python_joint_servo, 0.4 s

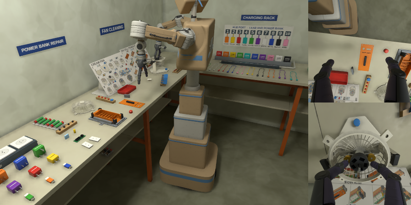R joints 101 52 -121 75 -63 7 33, 460 -473 990, 15 -2 -99, 13 99 0, 55, tips 0 -36 146, 0 35 146. L joints 114 43 -115 128 -72 8 82, 315 277 1049, 1 0 -100, 0 100 0, 126, tips 0 75 146, 0 -74 147. Torso joints 614. Base. Camera -252 1601 1587, 31 -84 -46, -94 -33 -4
right.servo_j([1.770, 0.908, -2.106, 1.316, -1.096, 0.130, 0.570])
right.gripper.move(0.055)
right.move_thumb(0.000, -0.036, 0.146)
right.move_index(0.000, 0.035, 0.146)
left.servo_j([1.990, 0.748, -2.014, 2.229, -1.263, 0.137, 1.435])
left.gripper.move(0.126)
left.move_thumb(0.000, 0.075, 0.146)
left.move_index(0.000, -0.074, 0.147)
torso.move(0.614)
base.move(0.000, 0.000, 0.000)

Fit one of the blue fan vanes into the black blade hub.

right.servo_j([1.867, 1.040, -2.050, 1.715, -1.235, 0.033, 0.710])
right.gripper.move(0.052)
right.move_thumb(0.000, -0.035, 0.146)
right.move_index(0.000, 0.034, 0.147)
